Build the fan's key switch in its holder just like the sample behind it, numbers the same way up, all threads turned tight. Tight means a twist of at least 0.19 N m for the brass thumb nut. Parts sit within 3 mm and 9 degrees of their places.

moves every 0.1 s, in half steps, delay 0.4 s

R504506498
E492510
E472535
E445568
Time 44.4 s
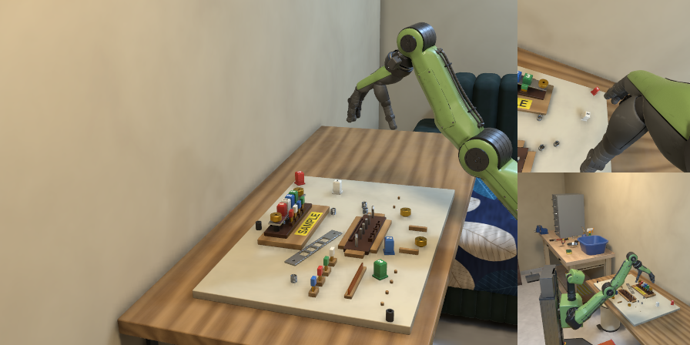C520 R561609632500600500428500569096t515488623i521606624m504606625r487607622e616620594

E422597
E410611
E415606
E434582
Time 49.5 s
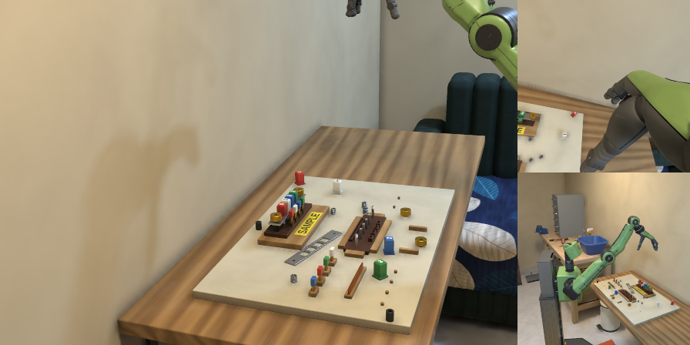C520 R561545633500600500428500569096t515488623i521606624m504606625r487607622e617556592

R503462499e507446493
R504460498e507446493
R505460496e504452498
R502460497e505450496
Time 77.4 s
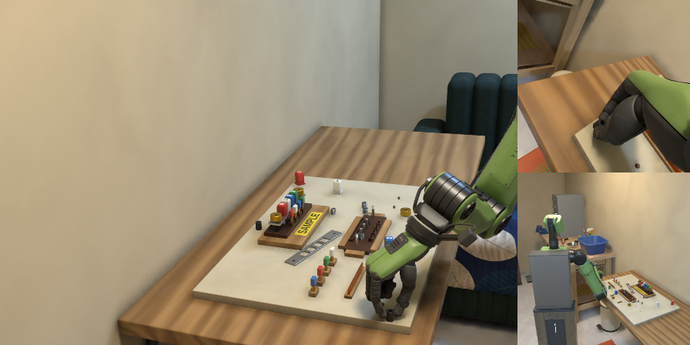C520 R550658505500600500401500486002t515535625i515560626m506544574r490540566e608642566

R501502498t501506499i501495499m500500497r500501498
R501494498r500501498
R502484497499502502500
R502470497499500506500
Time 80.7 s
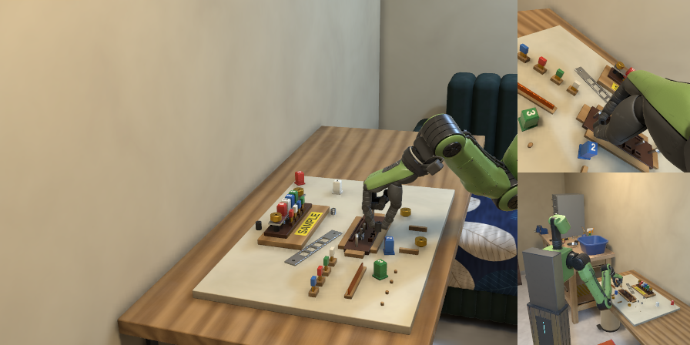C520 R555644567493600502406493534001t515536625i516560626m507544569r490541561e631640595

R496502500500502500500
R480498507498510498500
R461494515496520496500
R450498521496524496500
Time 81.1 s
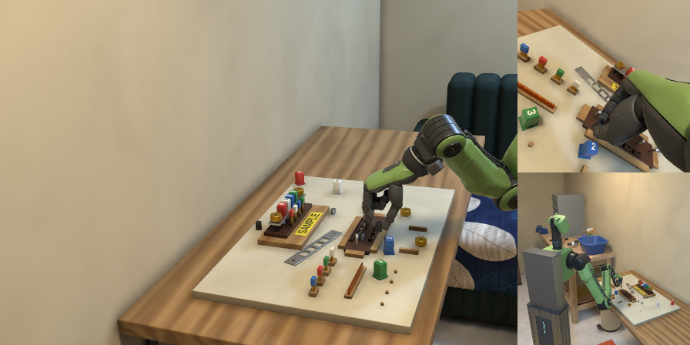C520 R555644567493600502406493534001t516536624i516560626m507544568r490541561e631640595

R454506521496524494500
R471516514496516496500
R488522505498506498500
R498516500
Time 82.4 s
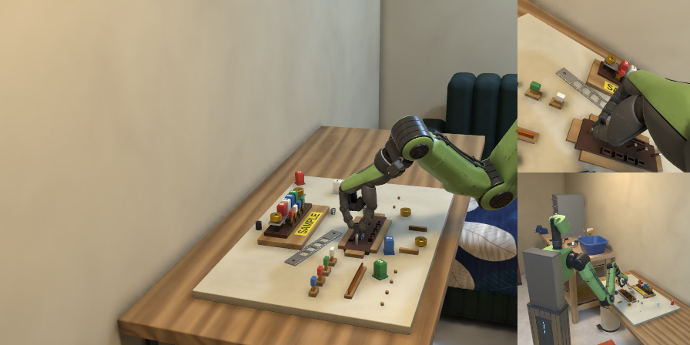C520 R544647572499600499414500552001t516536624i516560626m507544568r490541561e621638593

R500508498
R500510498
R500514498500498500500
hold
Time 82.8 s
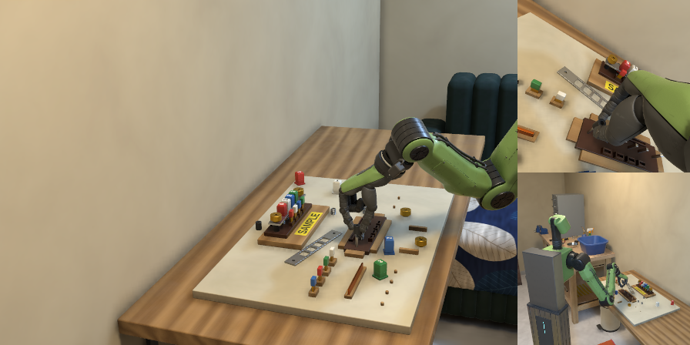C520 R544648572499600499414499550002t515535625i516559625m507544568r490541561e621638593

hold
hold
R498506496500500496500
R498508496502498494500
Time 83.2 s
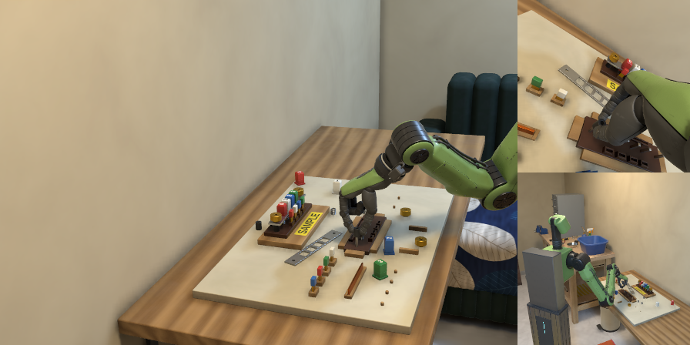C520 R545650572499600499413499549002t515535625i516559625m507544568r490541561e623639593

R498512498502496494500
R500518498
R500520498500498500500
R500518498
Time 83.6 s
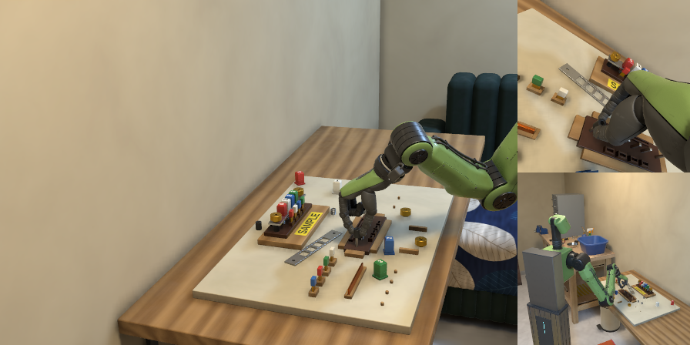C520 R544650572500600500413501549002t515535625i516559625m507544568r490541561e622639593

R500518498500498500500
R500518498500496500500
R500512498
hold
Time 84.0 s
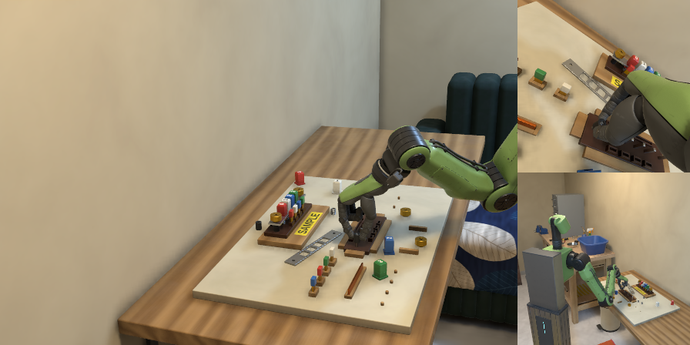C520 R544653572502600500412502547002t515535625i516559625m507544568r490541561e623639592

hold
Rt500503499i500498499
Rt500499500i500499500
Rt500498500i500501500
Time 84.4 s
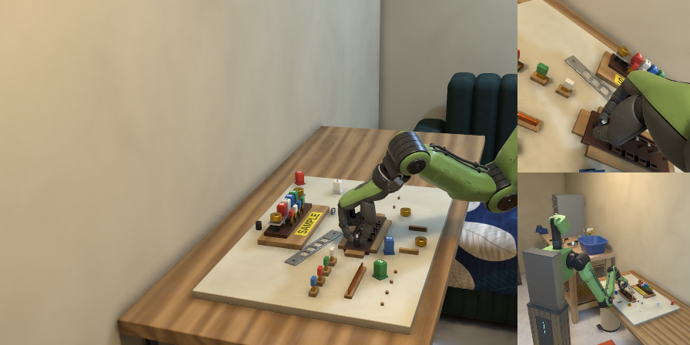C520 R544655572502600501411502546002t515535625i516559625m507544568r490541561e625640593

Rt500497500i500503500
Rt500496500i500504500
Rt500495500i499505500m500500502r500500501
Ri499503500r500499503
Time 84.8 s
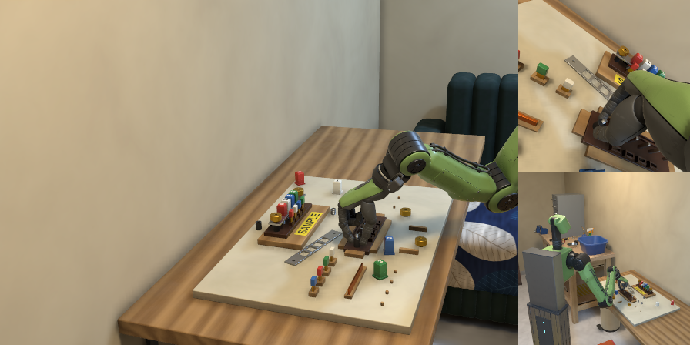C520 R544655572502600501411502546003t515534625i516560626m507544568r490541561e625640593

Rt500498500m500500502r500499504
Rm500500502
Rm500500502r500500502
R500498498500500500500m500500502
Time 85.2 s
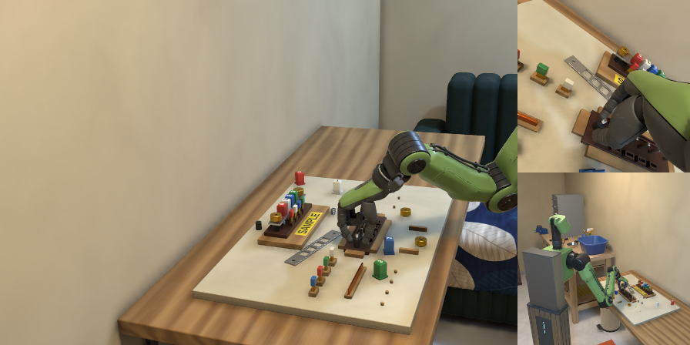C520 R544655572502600501411502546010t515529625i516564626m507544569r490541561e625640593

R500492498m499500502r500500501
R500484496502500502500
R500476496m500500502
R500466498502500504500
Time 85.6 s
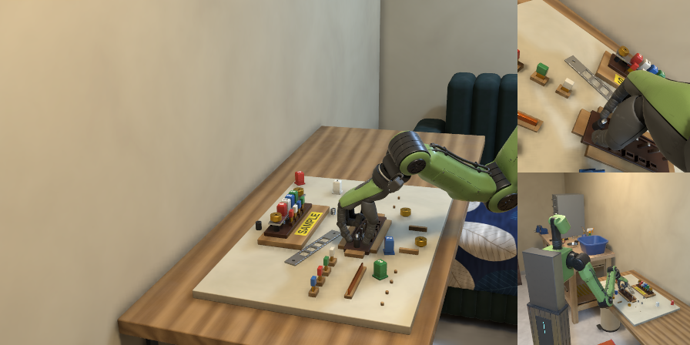C520 R544655572502600501411502546011t515528625i515565626m507544572r490540565e625640593

R500456498502500506500m500500501
R502462498502500506500
R502482498
hold
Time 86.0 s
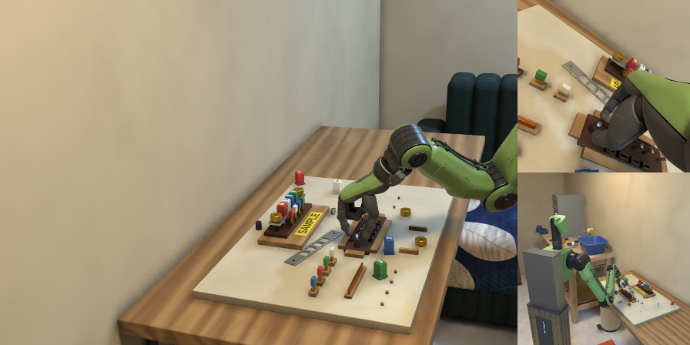C520 R545651572501600501411500546011t515528625i515565626m506544574r490540566e623639593

hold
hold
R498500498
R500494498e494490498
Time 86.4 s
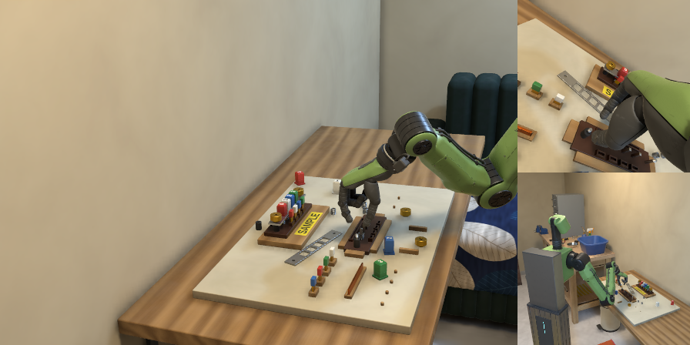C520 R545644572497600503411497546011t515528625i515565626m506544574r490540566e621638594

R500484498e496478498
R500472498e496466498
R500462498e494458498
R500454498e490454497
R500446498e486452495
R500448498e488452497
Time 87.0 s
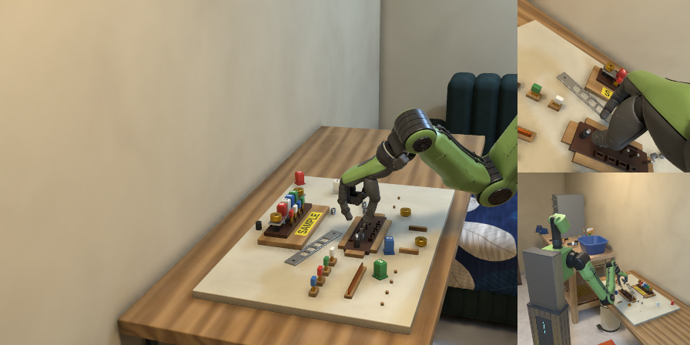C520 R545642572497600502411497546011t515528625i515565626m506544574r490540566e620636594

R500456498e492454497
R500462498e496456498
R500462498e496456498
R500456500e492454497
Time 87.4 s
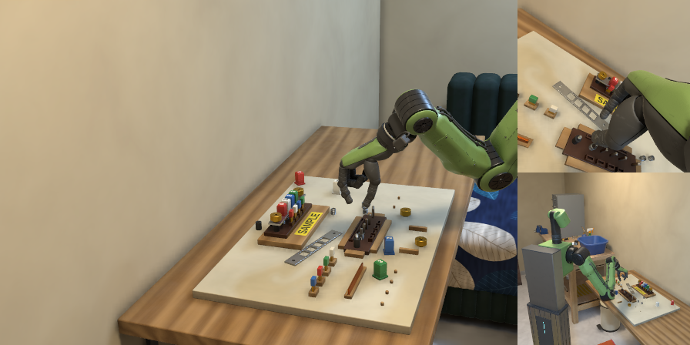C520 R545631572497600503411496546011t515528625i515565626m506544574r490540566e620626593

R500456500e492454497
R500458498e494454498
R500460498e494456498
R500460498e494456498
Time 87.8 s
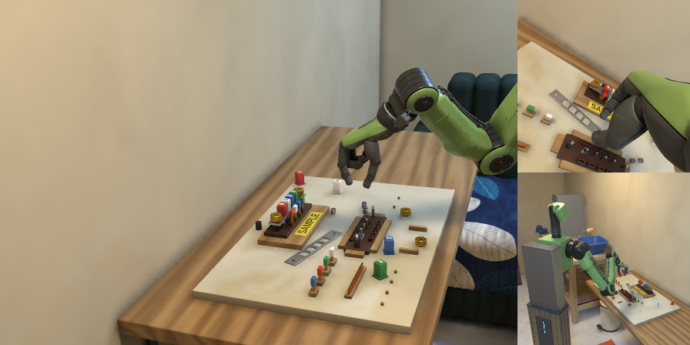C520 R545621572497600503411496546011t515528625i515565626m506544574r490540566e619616593

R500458498e492454497
R500458498e494454498
R500458498e494454498
R500458498e494454498
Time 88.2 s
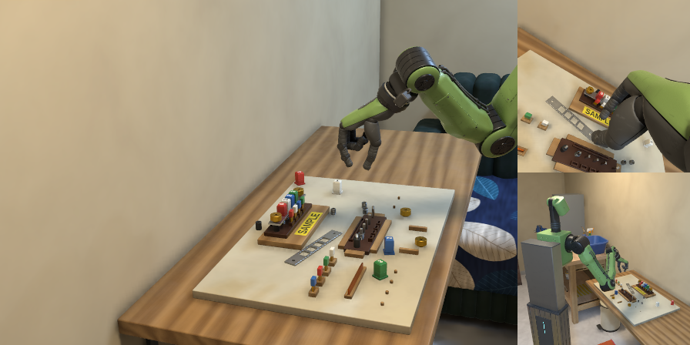C520 R545612572497600503411496546011t515528625i515565626m506544574r490540566e619607593

R500458500e494454498
R500462500e496454500
R500470498e500458500
R500480498e500468498
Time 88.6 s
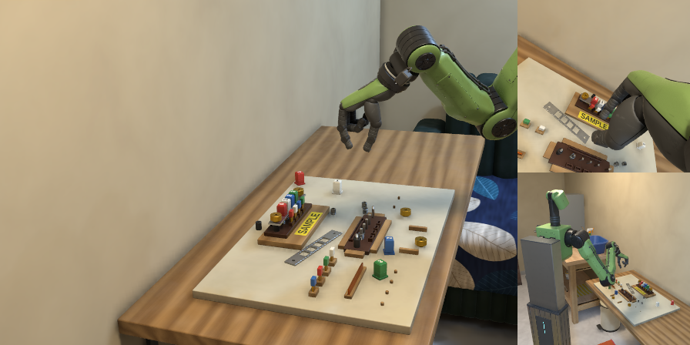C520 R545602572497600503411496546011t515528625i515565626m506544574r490540566e619597593

R498490498e496482498
R498498498
hold
hold
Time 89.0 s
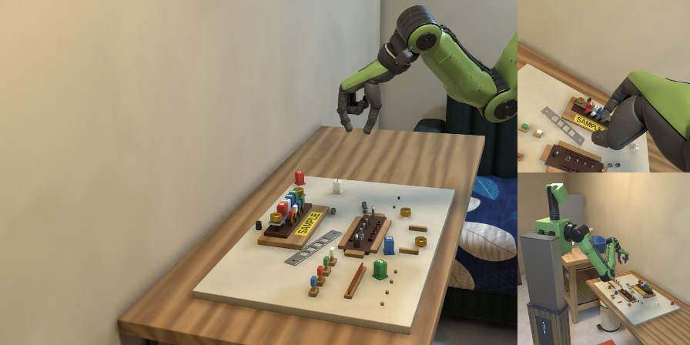C520 R545593572497600503411497546011t515528625i515565626m506544574r490540566e620587594

hold
R501518512496514496500t500498500i500502500
R500538528495530490500
R501554542493542485500
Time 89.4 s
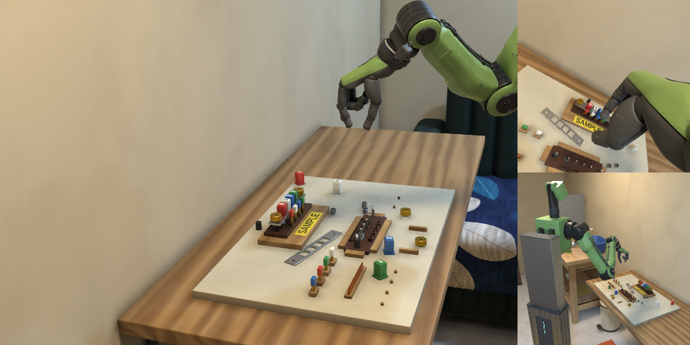C520 R545592572497600502411497546011t515528625i515565626m506544574r490540566e621585594

R501560550493550485500
R500566554495554488500
R502568556497558490500
R502568558499560490500
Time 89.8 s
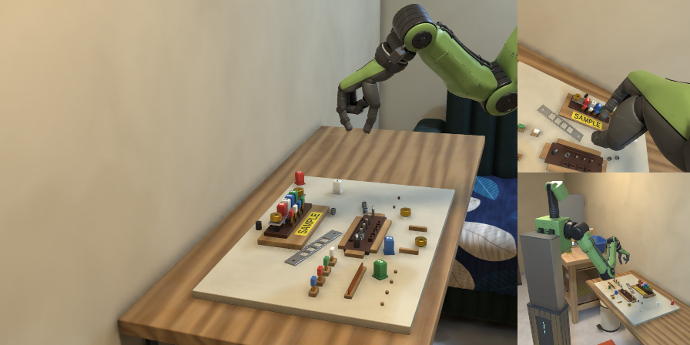C520 R545595575501600500417501555013t515527625i515566625m506544574r490540566e620585594

R502566558501560490500
R504564556503560492500
R504562554504560494500
R506558553506560494500
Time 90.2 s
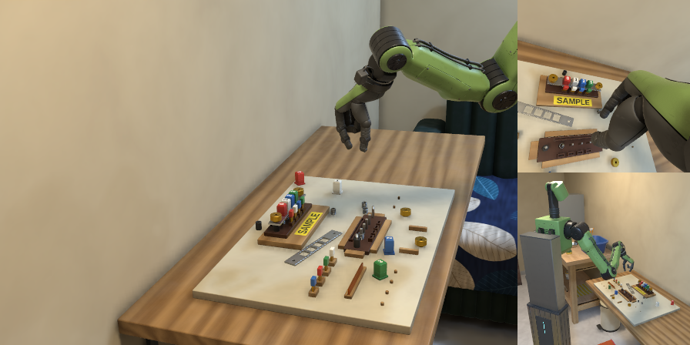C520 R545609586510599493445511583014t515526625i515567626m506544574r490540566e620584596

R511558551507560492500
R515556549509560493500
R517554545510558495500
R519552543514558497500
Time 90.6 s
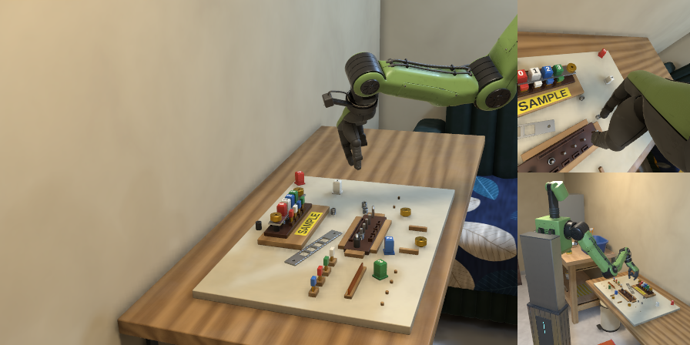C520 R546623598512599489487513598014t515526625i515567626m506544574r490540566e616582596

R521552542516558497500
R522548536516552499500
R522544532516546499500
R520540527516540501500
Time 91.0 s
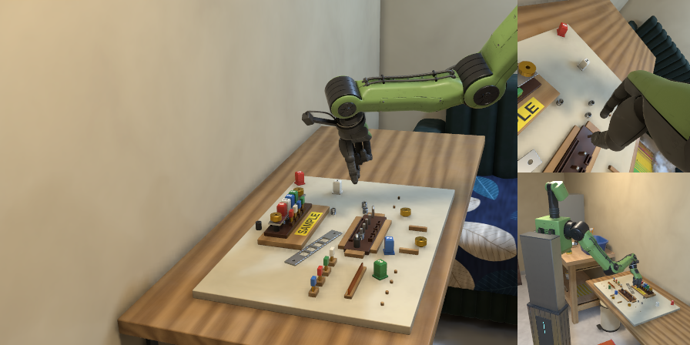C520 R549635609512599489532507595014t515526625i515567626m506544574r490540566e609580593

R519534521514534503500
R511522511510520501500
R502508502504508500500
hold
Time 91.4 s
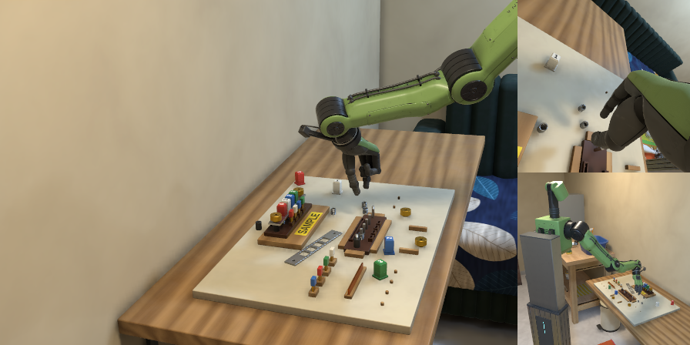C520 R554645617510599496566497575014t515526625i515567626m506544574r490540566e602577590

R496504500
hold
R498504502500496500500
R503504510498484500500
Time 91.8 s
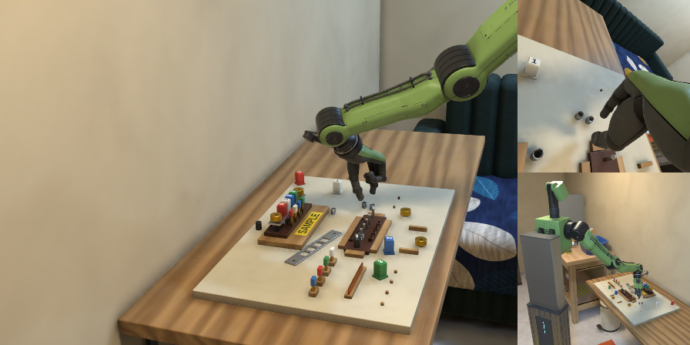C520 R557649620509600501578493562014t515526625i515567626m506544574r490540566e599575589

R509506521498470502500
R514508523498464502500
R515506521500464502500
R513506517500464502500
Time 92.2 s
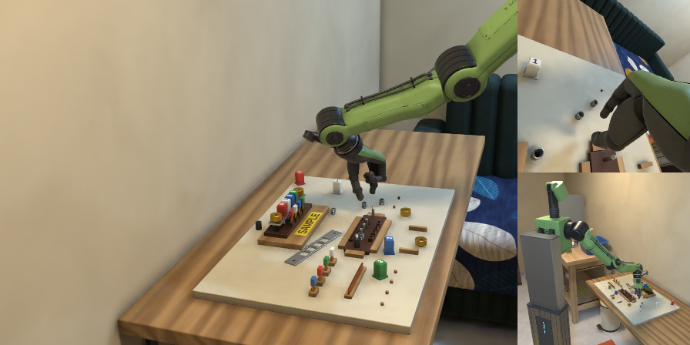C520 R557649620508600501576493564014t515526625i515567626m506544574r490540566e599575589

R511506517500462504500
R511504515502462504500
R513504513502464502500
R515506513502464502500
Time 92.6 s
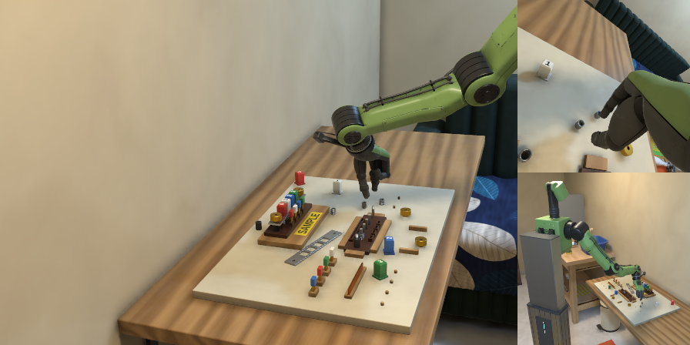C520 R560649625507600502557495582014t515526625i515567626m506544574r490540566e611580595

R513506511502464502500
R513504509502462500500
R514504507502462500500
R514504503502464500500
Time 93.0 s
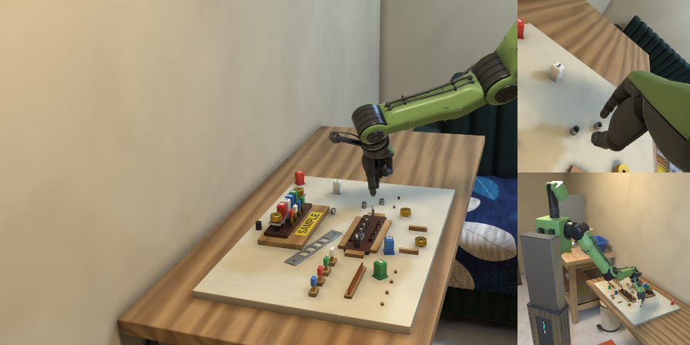C520 R563649629504600503532496594014t515526625i515567626m506544574r490540566e623582603

R514504501502466500500
R508506499500478500500
hold
hold
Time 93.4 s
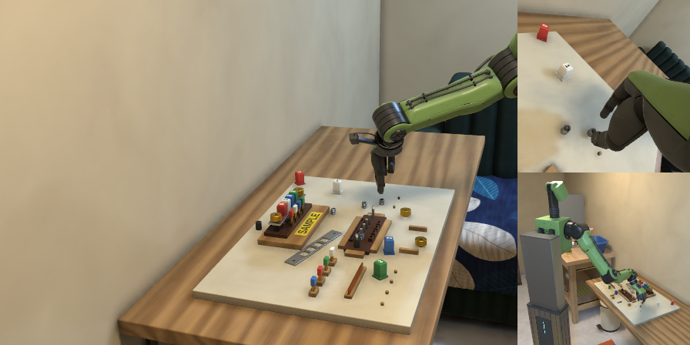C520 R567649632502600505505495600014t515526625i515567626m506544574r490540566e634580610

hold
hold
R498506496
hold
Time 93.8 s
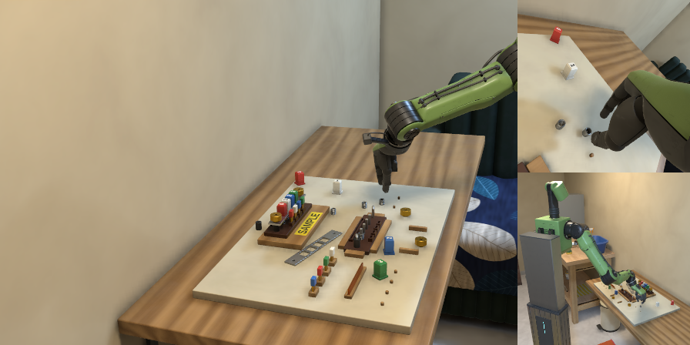C520 R569649632501600506492494600014t515526625i515567626m506544574r490540566e640578614

hold
R498532498496492502500
R498554500492484501500
R500554502494488502500
R498542500496494502500
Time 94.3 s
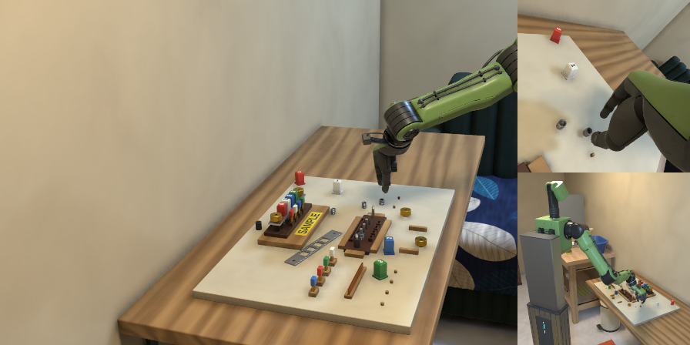C520 R568649632501600506492495600014t515526625i515567626m506544574r490540566e640578614

R498526496498498500500
R498512494500500500500
hold
hold
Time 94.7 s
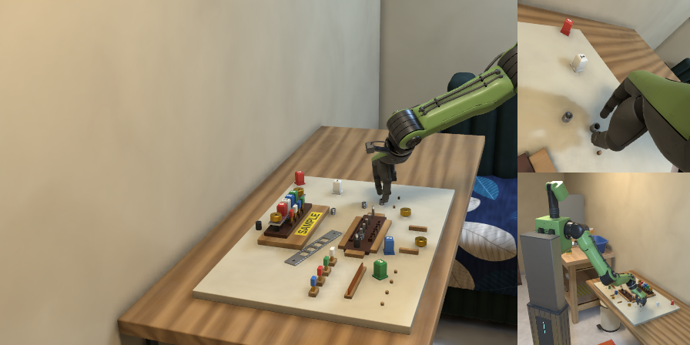C520 R568656633500600501485499599014t515526625i515567626m506544574r490540566e640579612

Rt500506500i500496500
Rt500507500i500495500
Ri500495500
Rt500506500i500494500
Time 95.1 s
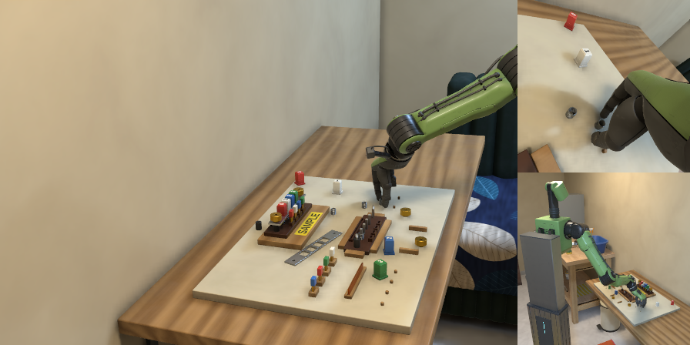C520 R568659633500600500484500599014t515526625i515567626m506544574r490540566e640580611

Rt500505500i500494500
Rt500505500i501494500
Rt500503499i500497499
Rt500505498i501495498m500500498r500500498
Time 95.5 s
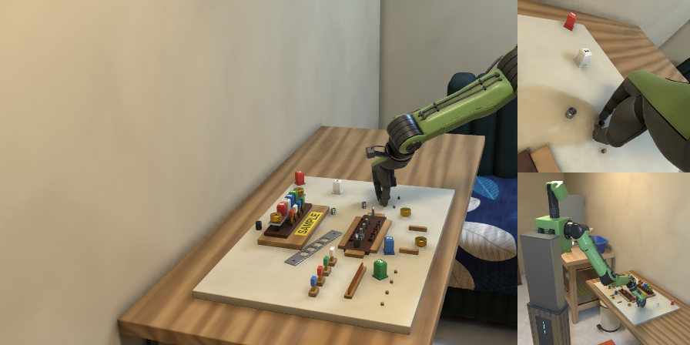C520 R568659633500600500484500599005t515533625i516562626m506544574r490540566e640580611

Rm500500497r500500497
hold
R500504496m500500497r500500497
R498498496502498500500
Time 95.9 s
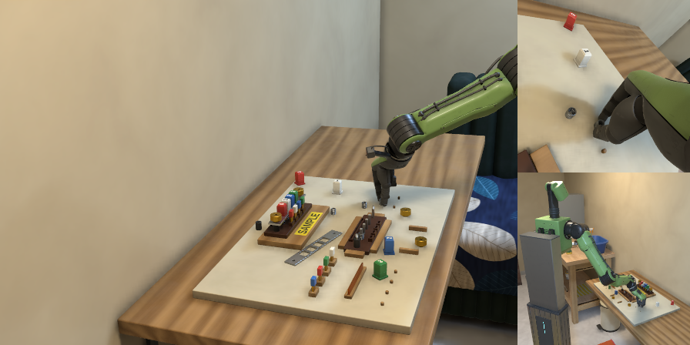C520 R568659633500600500484500599002t515535625i516559626m506544574r490540566e640580611

R498488496504496500500m500500497r500501498
R498480496504498500500
R498476496506500500500
R498486496
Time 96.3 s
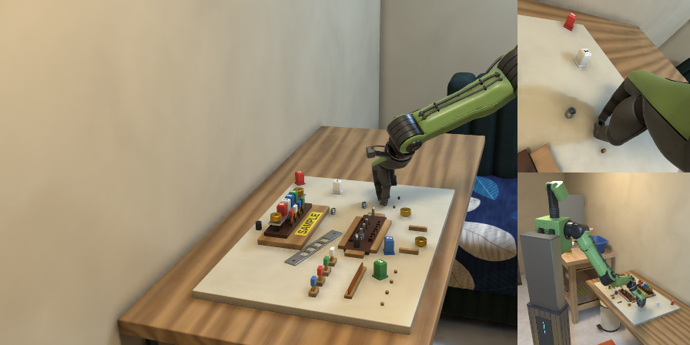C520 R568658633500600500484500599002t515535625i516559626m506544571r490540562e640580611

hold
hold
R489500487500514498500
R477492478500530498500
